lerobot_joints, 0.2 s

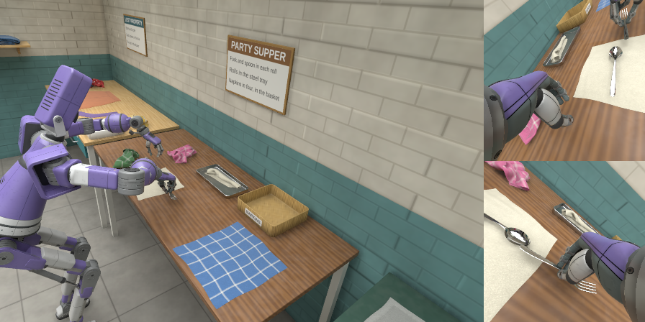R joints 129 55 -114 120 42 -58 78, 540 -178 44, 7 -2 -100, 99 8 7, 3, tips 15 36 124, 24 54 125, 6 54 125, -10 43 56. L joints 104 47 -68 84 85 -61 -13, 622 181 82, 0 0 -100, -70 71 0, 32, tips 14 -24 124, 24 -70 125, 6 -71 125, -10 -40 66. Torso joints 345. Base. Camera -12 -1414 937, 57 68 -46, 79 -61 7
{"right_j1.pos": 129.3, "right_j2.pos": 55.3, "right_j3.pos": -113.9, "right_j4.pos": 120.0, "right_j5.pos": 41.6, "right_j6.pos": -58.2, "right_j7.pos": 78.3, "right_grip.pos": 3, "right_thumb_x.pos": 15.0, "right_thumb_y.pos": 36.5, "right_thumb_z.pos": 123.9, "right_index_x.pos": 23.5, "right_index_y.pos": 54.1, "right_index_z.pos": 125.4, "right_middle_x.pos": 6.0, "right_middle_y.pos": 54.0, "right_middle_z.pos": 125.2, "right_ring_x.pos": -9.9, "right_ring_y.pos": 42.5, "right_ring_z.pos": 56.3, "left_j1.pos": 104.5, "left_j2.pos": 47.1, "left_j3.pos": -68.3, "left_j4.pos": 84.3, "left_j5.pos": 84.9, "left_j6.pos": -60.6, "left_j7.pos": -13.0, "left_grip.pos": 33, "left_thumb_x.pos": 14.5, "left_thumb_y.pos": -23.6, "left_thumb_z.pos": 124.1, "left_index_x.pos": 23.8, "left_index_y.pos": -70.0, "left_index_z.pos": 125.3, "left_middle_x.pos": 6.3, "left_middle_y.pos": -70.6, "left_middle_z.pos": 125.2, "left_ring_x.pos": -10.0, "left_ring_y.pos": -40.2, "left_ring_z.pos": 65.9, "t1.pos": 344.9, "forward.pos": 0.0, "left.pos": 0.0, "turn_left.pos": 0.0}

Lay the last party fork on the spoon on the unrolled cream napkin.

{"right_j1.pos": 129.6, "right_j2.pos": 50.1, "right_j3.pos": -113.2, "right_j4.pos": 119.5, "right_j5.pos": 42.2, "right_j6.pos": -61.3, "right_j7.pos": 82.0, "right_grip.pos": 0, "right_thumb_x.pos": 16.0, "right_thumb_y.pos": 46.7, "right_thumb_z.pos": 121.0, "right_index_x.pos": 22.3, "right_index_y.pos": 48.4, "right_index_z.pos": 123.4, "right_middle_x.pos": 6.3, "right_middle_y.pos": 49.8, "right_middle_z.pos": 122.8, "right_ring_x.pos": -9.9, "right_ring_y.pos": 41.7, "right_ring_z.pos": 56.7, "left_j1.pos": 104.8, "left_j2.pos": 47.2, "left_j3.pos": -68.2, "left_j4.pos": 84.5, "left_j5.pos": 85.0, "left_j6.pos": -60.9, "left_j7.pos": -12.8, "left_grip.pos": 33, "left_thumb_x.pos": 14.6, "left_thumb_y.pos": -23.5, "left_thumb_z.pos": 124.1, "left_index_x.pos": 23.7, "left_index_y.pos": -70.1, "left_index_z.pos": 125.2, "left_middle_x.pos": 6.3, "left_middle_y.pos": -69.8, "left_middle_z.pos": 125.1, "left_ring_x.pos": -10.0, "left_ring_y.pos": -40.3, "left_ring_z.pos": 65.3, "t1.pos": 342.5, "forward.pos": 0.0, "left.pos": -0.1, "turn_left.pos": 0.0}
